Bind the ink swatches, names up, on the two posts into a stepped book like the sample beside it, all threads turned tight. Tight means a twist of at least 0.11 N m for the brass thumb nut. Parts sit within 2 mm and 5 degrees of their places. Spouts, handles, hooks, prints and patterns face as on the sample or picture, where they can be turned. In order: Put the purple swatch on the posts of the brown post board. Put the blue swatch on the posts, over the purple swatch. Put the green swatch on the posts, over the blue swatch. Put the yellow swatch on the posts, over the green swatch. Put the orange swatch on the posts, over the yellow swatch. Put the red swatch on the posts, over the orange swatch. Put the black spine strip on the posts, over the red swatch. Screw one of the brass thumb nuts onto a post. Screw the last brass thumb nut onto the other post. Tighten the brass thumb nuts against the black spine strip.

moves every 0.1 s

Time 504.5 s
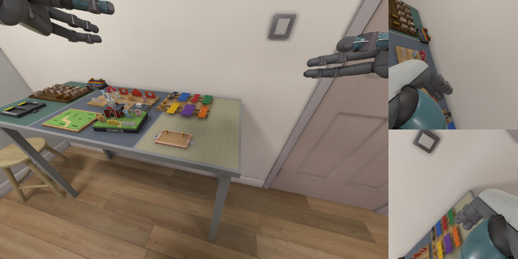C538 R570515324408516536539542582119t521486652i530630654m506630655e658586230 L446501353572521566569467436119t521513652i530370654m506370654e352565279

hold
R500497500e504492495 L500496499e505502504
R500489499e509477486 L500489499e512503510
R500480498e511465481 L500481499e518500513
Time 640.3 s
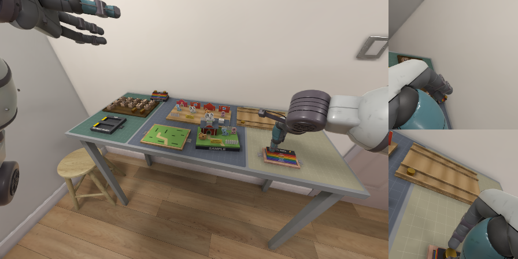C538 R584602352498600500561501579006t521539653i524576655m509554585e657525258 L447502358572521566569467436119t521514652i530370654m506370654e370582295

R499499501499555498500
R499500500499552498500e464494548 Le500500501
R499500499499543497500e466479538
R499499499498531497500e471472527
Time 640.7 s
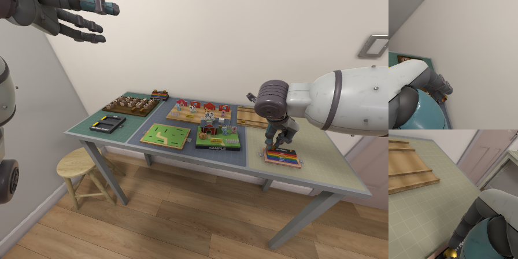C538 R584601351499600502599501516006t521539653i524576655m509554585e643520275 L447501357572521566569467436119t521514652i530370654m506370654e370580295

R500499500498516498500
R500500500499505499500
R501500500
hold
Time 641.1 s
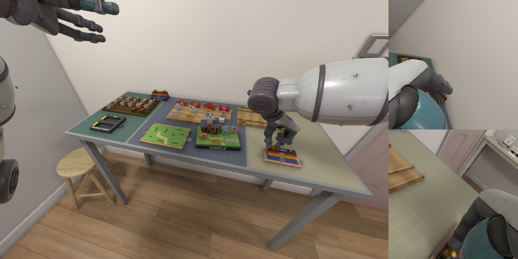C538 R584600351500600501600500502006t521539653i524576655m509554584e639516279 L447501357572520566569467435119t521514652i530370654m506370654e370580296

Rt502504499i500496499
Rt501502500i500498500
Rt499500500i501500500
Rt499499500i500501500
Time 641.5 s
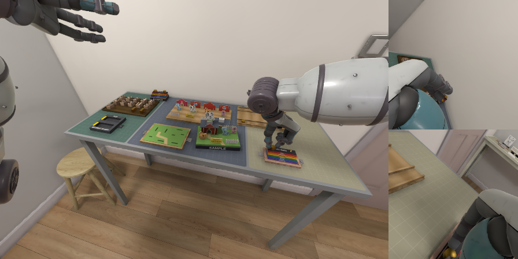C538 R584600351500600500600500502006t522539654i524576656m509554584e639516279 L447501357572520566569467435119t521514652i530370654m506370654e370580296

Rt500499500
Rt500499500
Rt500498500i500502500
Rt500495500i499506500m500500501
Rm500500503
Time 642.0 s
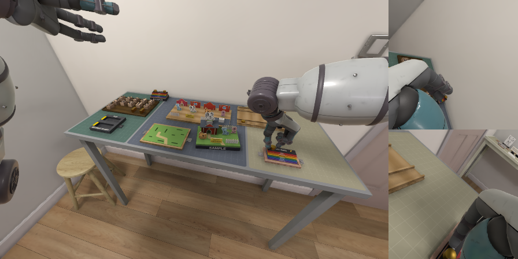C538 R584600351500600500600500502013t521534654i523581655m509554585e639516279 L447501357572520566569467435119t521514652i530370654m506370654e370580296

Rm500501504
Rm500501504
Ri500501499m500500503
Rm500500503
